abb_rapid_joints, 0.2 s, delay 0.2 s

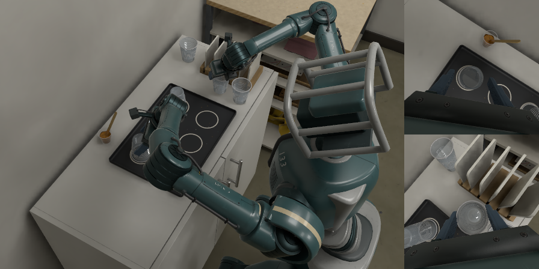R joints 113 57 -111 120 -109 89 102, 467 -300 890, 38 -33 -87, -65 -76 1, 62. L joints 120 11 -125 93 -92 65 100, 552 67 875, 47 17 -87, 35 -94 0, 76. Torso joints 263. Base. Camera 26 707 2002, 27 -54 -80, -88 -48 3
T_ROB_R: MoveAbsJ [113.2,57.2,-111.0,119.9,-109.3,89.3,101.9], vmax, fine, tool0;
T_ROB_R: g_MoveTo 61.8;
T_ROB_L: MoveAbsJ [119.7,10.7,-125.4,92.5,-91.7,64.7,99.9], vmax, fine, tool0;
T_ROB_L: g_MoveTo 76.4;
Set_torso [263.4];
Set_base [0.0,0.0,0.0];

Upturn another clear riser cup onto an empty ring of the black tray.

T_ROB_R: MoveAbsJ [119.9,62.9,-102.0,114.1,-93.2,89.3,92.3], vmax, fine, tool0;
T_ROB_R: g_MoveTo 57.2;
T_ROB_L: MoveAbsJ [125.2,17.6,-117.9,91.3,-82.7,67.8,93.1], vmax, fine, tool0;
Set_base [-0.2,-0.1,0.0];
